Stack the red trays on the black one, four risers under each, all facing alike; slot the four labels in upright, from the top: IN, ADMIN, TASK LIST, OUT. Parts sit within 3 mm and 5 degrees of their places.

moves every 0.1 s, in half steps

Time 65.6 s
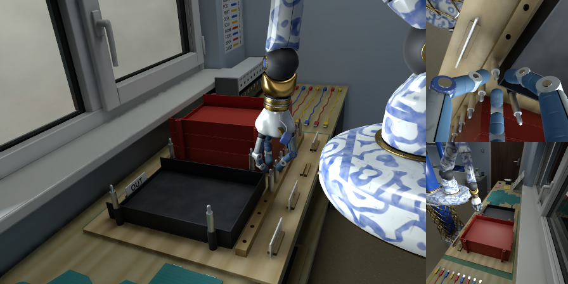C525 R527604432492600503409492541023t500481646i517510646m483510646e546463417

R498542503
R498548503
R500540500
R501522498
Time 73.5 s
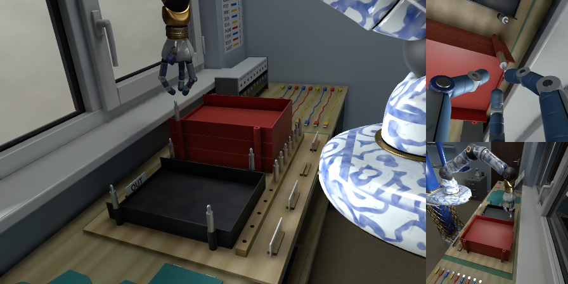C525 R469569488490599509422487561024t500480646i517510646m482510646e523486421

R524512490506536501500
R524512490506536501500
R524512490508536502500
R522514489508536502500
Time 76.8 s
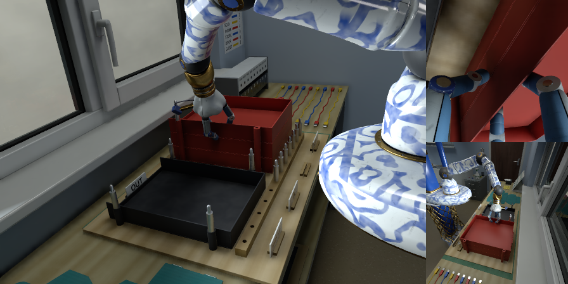C525 R495600479516593532539464585024t500480646i517510646m482510646e509499393

hold
Rt500502500i498499500m502499500
R499500502t500504500i497498500m504498500
hold
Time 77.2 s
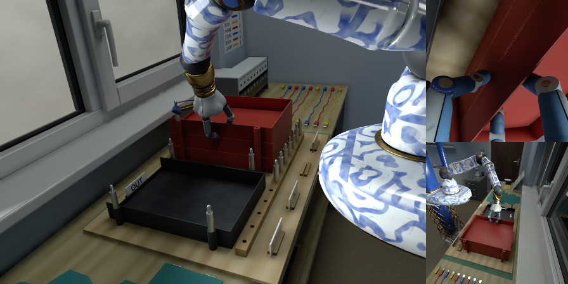C525 R495600479515593532539464585021t500482646i516509646m484509646e509499393

Rt500504500i496498500m504498500
Rt500504500i496498500m504498500
Rt500504500m504498500
Rt500504500i496498500m504497500
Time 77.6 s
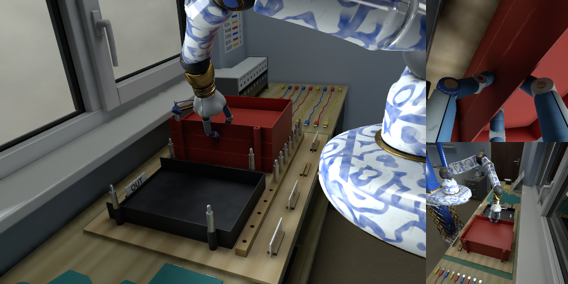C525 R495600479515593532539464585011t500487646i512507646m489507647e509499393

Rt500499500i496498500m504497500
Rm504497500
Ri496498500m505497500
Ri496497500m505497500
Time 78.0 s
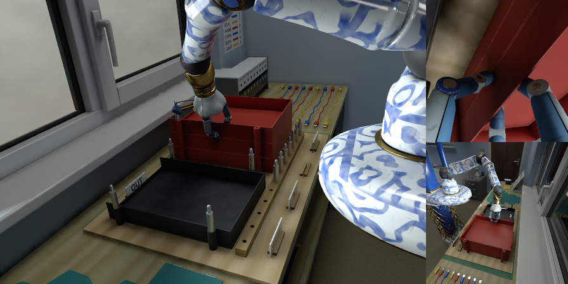C525 R495600479515593532539464585006t500485646i508505647m493505647e509499393

Ri496497500
Rt500501500i499499499m503498498
Rt500513494i485491489m517490488
Rt500524486i472484475m529483473
Rt500530479i465480464m536480462
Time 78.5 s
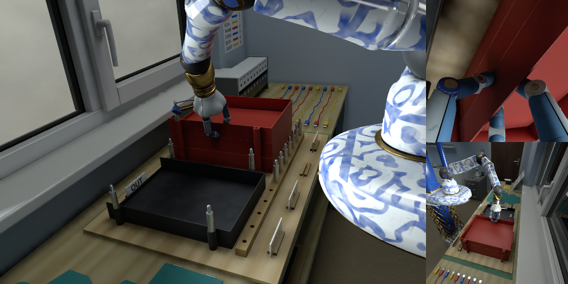C525 R495601479515593532539464585000t500487646i506502645m495502646e509499393

Ri466481466m535481464
hold
hold
R500494500
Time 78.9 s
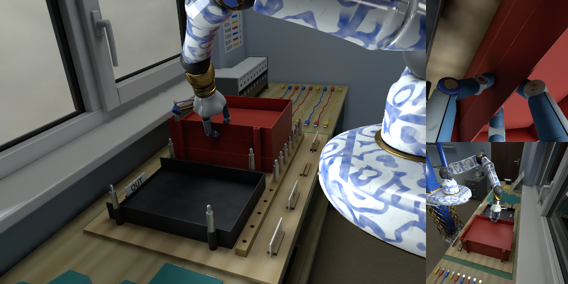C525 R495601479515594532539465585000t500488645i505502645m496502645e509499393

R500488500
R501482498
R503480499
R502486501
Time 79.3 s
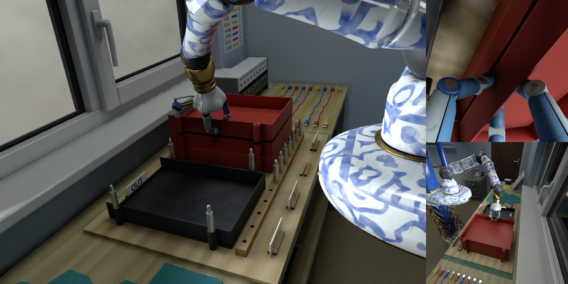C525 R495598479515594531539465585000t500488645i505502645m496502645e510497393

R500490500
R498494499504500498500
hold
hold
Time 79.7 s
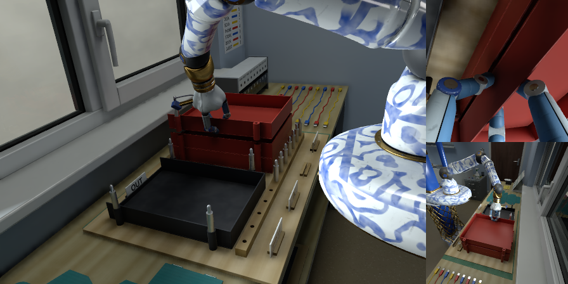C525 R495597479515594532539465585000t500488645i505502645m496502645e510497393

R502484501505500498500
R503470499
R501460498t500528481
R500458500
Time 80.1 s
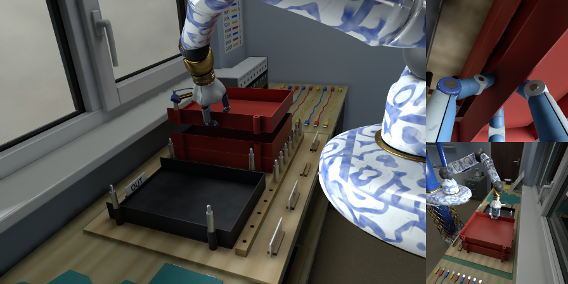C525 R495591479515593533539464585000t500488645i505502645m496502645e511494391

R502462501
R502470501
R502482501
hold
